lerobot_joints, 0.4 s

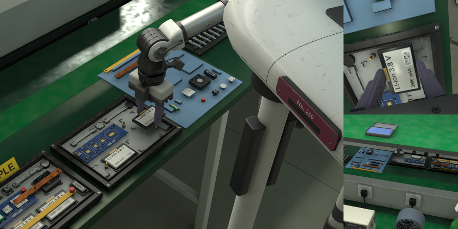R joints 38 101 -100 133 -90 75 -21, 557 157 53, 1 0 -100, -91 -42 -1, 49. Torso joints 581. Base. Camera -419 656 1040, 64 -38 -67, -44 -89 7
{"j1.pos": 38.2, "j2.pos": 100.8, "j3.pos": -100.3, "j4.pos": 132.7, "j5.pos": -89.6, "j6.pos": 75.4, "j7.pos": -21.1, "grip.pos": 45, "t1.pos": 580.8, "forward.pos": 0.0, "left.pos": 0.0, "turn_left.pos": 0.0}

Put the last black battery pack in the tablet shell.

{"j1.pos": 32.6, "j2.pos": 100.1, "j3.pos": -101.0, "j4.pos": 135.7, "j5.pos": -91.1, "j6.pos": 75.3, "j7.pos": -12.3, "grip.pos": 39, "t1.pos": 580.9, "forward.pos": -0.2, "left.pos": 0.0, "turn_left.pos": 0.0}
